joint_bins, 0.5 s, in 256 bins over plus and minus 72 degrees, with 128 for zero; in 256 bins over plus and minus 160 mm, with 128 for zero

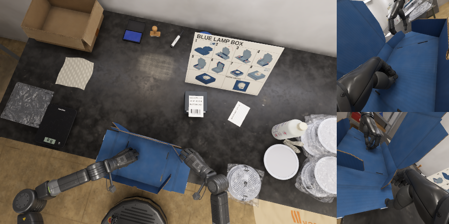R joints 62 41 -40 76 91 -64 -42, 620 -221 48, 15 21 -97, 52 81 26, 50, tips 15 14 124, 21 79 125, 4 79 125, -13 80 122, -27 81 109. L joints 74 37 -75 96 65 -42 9, 569 43 16, 15 -18 -97, -62 75 -24, 0, tips 13 -48 122, 22 -51 126, 4 -50 124, -13 -51 121, -28 -52 109. Torso joints 205. Base. Camera 601 -127 1113, 22 5 -97, 22 -98 0

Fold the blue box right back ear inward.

125 125 123 148 114 134 152 133 128 128 128 128 128 128 128 128 128 128 128 128 128 128 128 128 128 128 128 128 128 128 1 128 128 128 128 128 128 128 128 128 128 128 128 128 128 128 128 128 128 128
